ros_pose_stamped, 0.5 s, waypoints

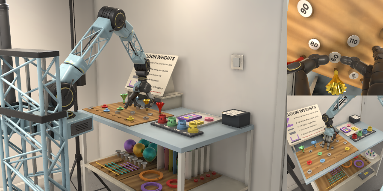R 766 11 49, 0 0 -100, -16 99 0, 27, tips 0 -27 158, 30 107 170, 0 23 160, -30 110 168. Camera -1036 -1296 584, 79 57 -20, 58 -81 -1
pose: {position: {x: 0.7656, y: 0.0110, z: 0.0487}, orientation: {x: -0.081, y: 0.997, z: -0.001, w: 0.001}}
gripper: {position: 0.0272}
thumb: {thumb_x: 0.0000, thumb_y: -0.0271, thumb_z: 0.1580}
index: {index_x: 0.0303, index_y: 0.1070, index_z: 0.1701}
middle: {middle_x: 0.0000, middle_y: 0.0234, middle_z: 0.1600}
ring: {ring_x: -0.0303, ring_y: 0.1096, ring_z: 0.1685}

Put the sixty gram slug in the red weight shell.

pose: {position: {x: 0.7200, y: -0.0704, z: 0.0860}, orientation: {x: -0.080, y: 0.997, z: 0.000, w: -0.001}}
gripper: {position: 0.0122}
thumb: {thumb_x: 0.0000, thumb_y: -0.0207, thumb_z: 0.1555}
index: {index_x: 0.0303, index_y: 0.0965, index_z: 0.1755}
middle: {middle_x: 0.0000, middle_y: 0.0128, middle_z: 0.1556}
ring: {ring_x: -0.0303, ring_y: 0.0995, ring_z: 0.1744}
